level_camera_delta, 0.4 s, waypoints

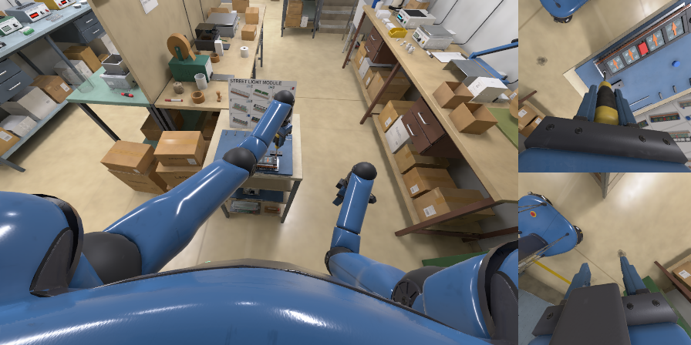R 377 746 334, 0 100 0, 64 0 77, 56. L 92 624 573, 0 100 1, -68 -1 74, 30. Base. Camera 845, 0 84 54, 100 0 0

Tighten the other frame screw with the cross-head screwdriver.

R500500501 L500503499500609500471 B500500500
